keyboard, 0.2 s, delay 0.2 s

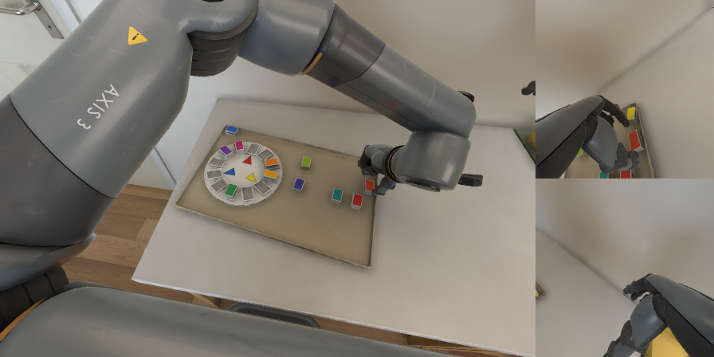R 490 251 320, 0 100 0, 17 0 99, 96, tips 17 -13 122, 29 106 123, 6 107 125, -18 107 121. L 251 446 307, 0 100 0, -5 0 -100, 27, tips 17 -17 124, 26 -76 125, 6 -44 75, -13 -40 67. Camera 1276, 0 82 57, 100 0 0

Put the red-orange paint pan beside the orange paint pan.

L> f6 w2
